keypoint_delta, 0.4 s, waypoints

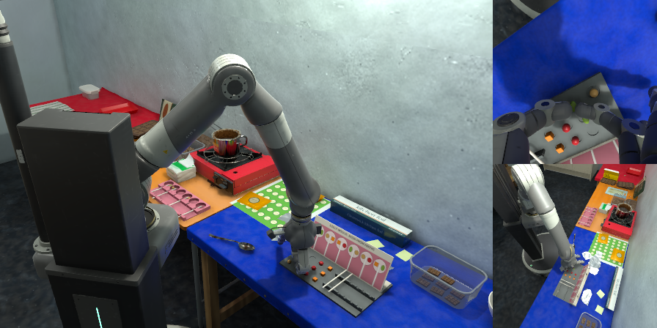R 154 896 1031, 0 100 3, -15 -3 99, 3, tips 0 -16 158, 30 115 165, 0 10 161, -30 114 166. Base. Camera 917, 0 46 89, 100 1 0

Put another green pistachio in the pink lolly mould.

R499478500500501505501501496t500502499i500499501m500498499r500499501 B500500500
